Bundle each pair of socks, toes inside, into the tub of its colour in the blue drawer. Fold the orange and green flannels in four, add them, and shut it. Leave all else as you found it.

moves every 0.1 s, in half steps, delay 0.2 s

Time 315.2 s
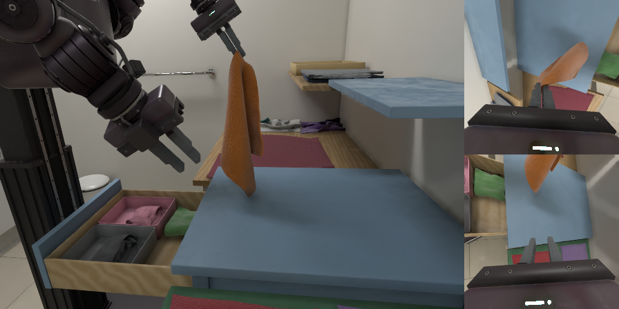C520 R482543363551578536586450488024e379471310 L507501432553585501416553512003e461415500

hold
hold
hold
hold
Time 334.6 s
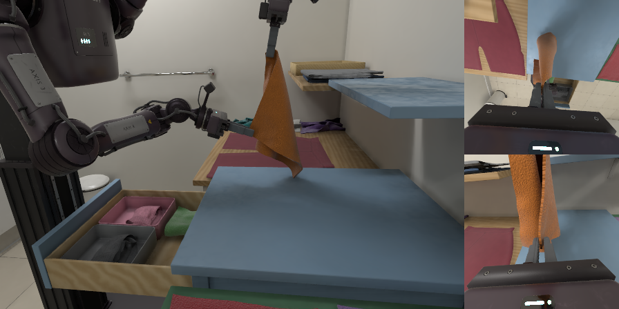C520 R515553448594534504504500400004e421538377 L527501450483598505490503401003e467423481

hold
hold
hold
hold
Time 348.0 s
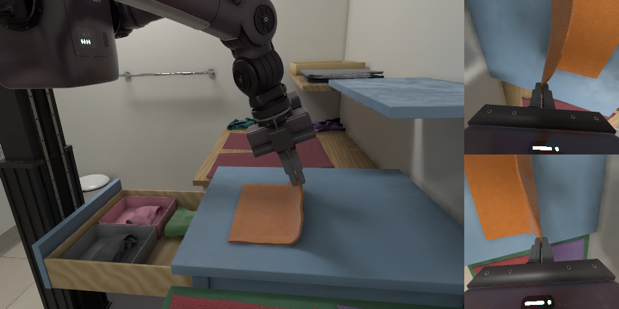C520 R531558372535594500593465487003e448469332 L540558433536592516407534513003e480456477

R472522504497500488500 L470520506497500488500e510530528
R470522504497500486500 L468522508497500486500e509534524
R468522504497500486500 L470524508499500486500e505530514
R468524504499500488500 L470524506499500488500
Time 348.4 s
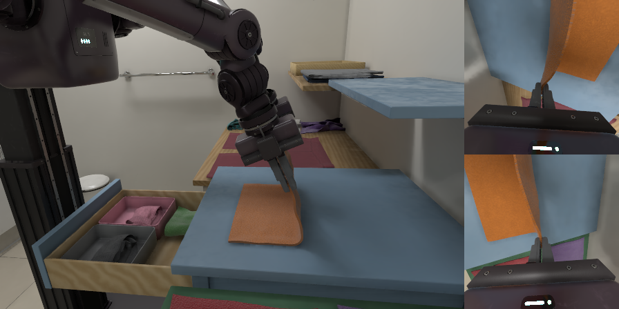C520 R527562372541591500590459487003e444471329 L535561434542589515410541512003e482459482

R468524504499500490500 L470524504499500490500
R468524504497498490500 L472526506497500490500
R470526506497498488500 L472526506497500490500
R470526506499500488500 L472524508499500490500
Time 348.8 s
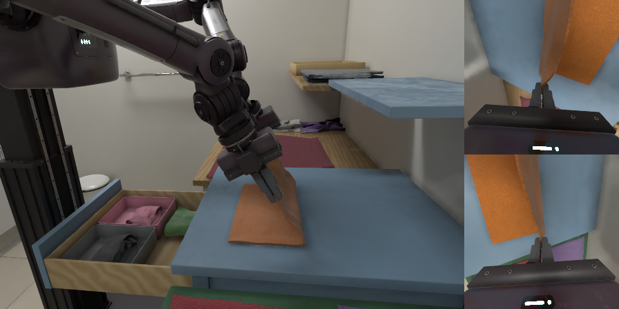C520 R520567373549587499586451488003e438474324 L529567435550585514414549512003e482464484

R470524506499500490500 L470524506499500490500
R470524506500500492500 L470526506500500492500
R470522506500500492500e494508500 L470524506500502492500
R470524506498500492500e496508498 L472524506498500492500e498532502
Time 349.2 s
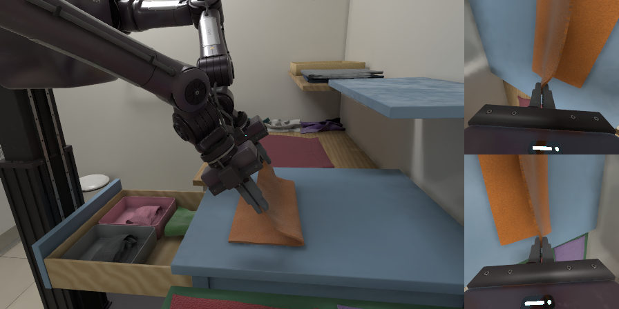C520 R514573374555583498583445489003e434477321 L523573436556582513417555511003e483468483

R472522506498500492500 L472524506498500494500e496538504
R474524505500500494500 L474524505500500494500e498534500
R478522505500500494500 L478520505500500494500e496524492
R480522503500500494500 L480520503500500494500
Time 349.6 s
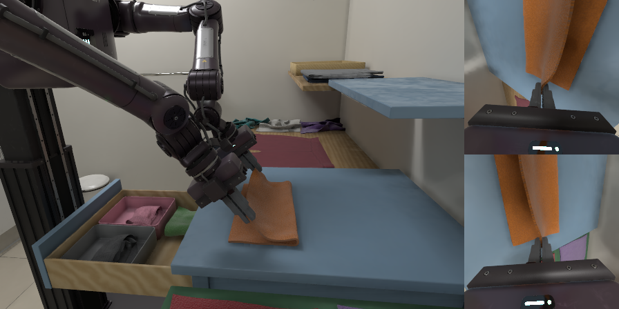C520 R508579374560580497580440489003e432479320 L517579437560579513420559511003e482474483

R484518503500500494500 L484518503500500494500
R486518503498500494500 L486520505500500496500e496526498
R490512505 L490514505498500496500e496524504
R492508504500500496500 L492510504e496522508
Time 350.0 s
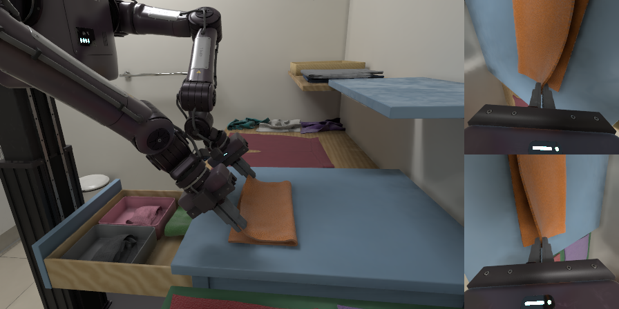C520 R504584375563578497577437489003e431482320 L513584437563576513423563510003e481479482

L496504502500500498500e498516508
hold
hold
hold
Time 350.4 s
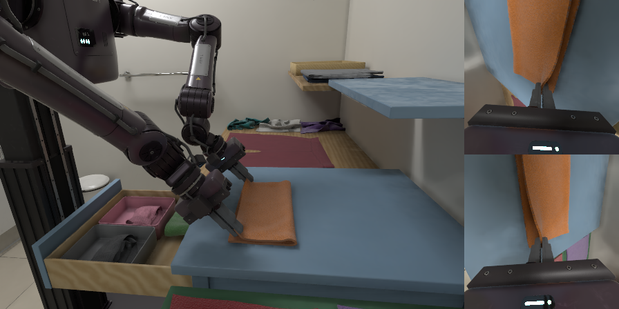C520 R502586375565576496576435489003e431483321 L512586437565575512424564510003e481483483

L498498502
hold
hold
R500498502
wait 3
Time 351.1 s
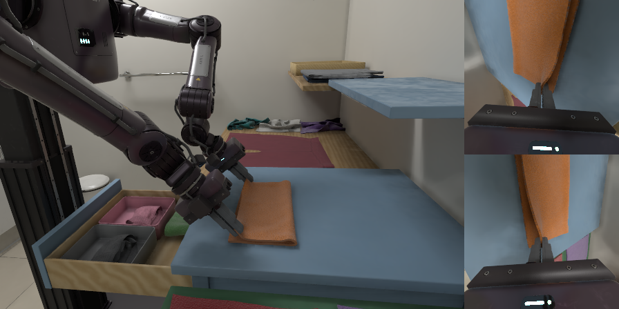C520 R502586375565576496576435489003e431483321 L512586437565575512424564510003e481484483

R496498502500500500521 L496498502500500500521
R494498502 L494498502
R494498502 L494498502
R494498500 L494498502
R496496500
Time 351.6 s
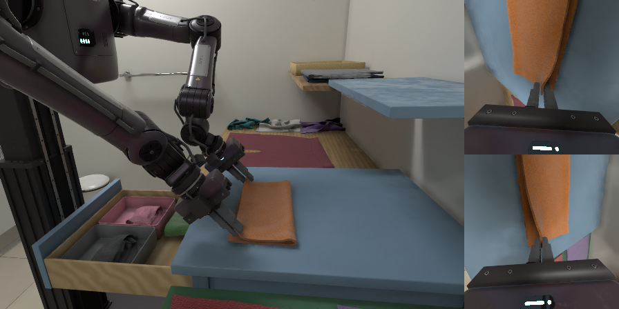C520 R502586375564576497576436489004e431483321 L511586437565575512424564510016e481484483

R496494498 L496496500
R490490497 L490490501
R482486497e479502489 L484484503
R480480499e473502485 L482482505
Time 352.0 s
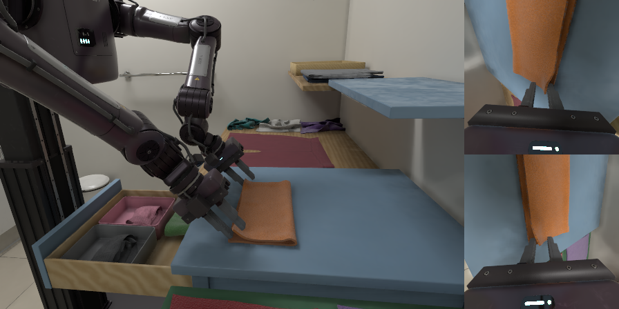C520 R501586375564576497576436489024e430483320 L510586437565575513424564510024e481484483

R480478499498498500500e477500489 L480480507498502500500
R482474503492488504500 L481476517494504502500
R484470509486478509500 L480474529490506505500
R489462517485474511500 L478472541488508505500
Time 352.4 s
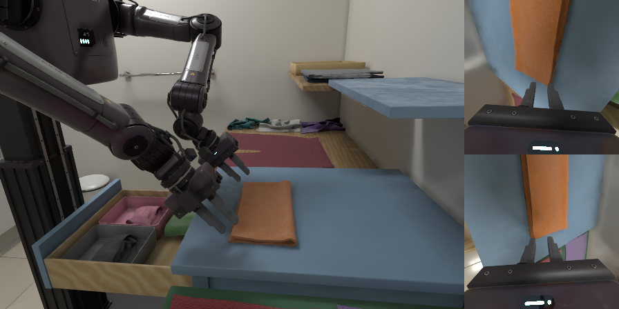C520 R497581374564577497576436491024e425483317 L507582438565575511424564510024e481482484

R489464519484474509500 L479472547488508505500
R491478513490484507500 L486480531492506504500
L493492510
L498500500500500500500
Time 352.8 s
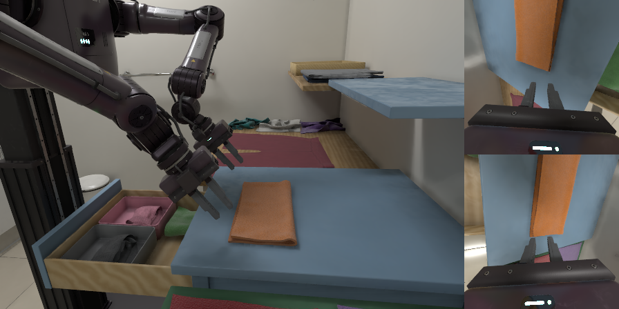C520 R495574377559581500580441513024e423478316 L503576447562578501422562509024e483475499

hold
R498498500
hold
R496492508494494500532 L495492514496502500500
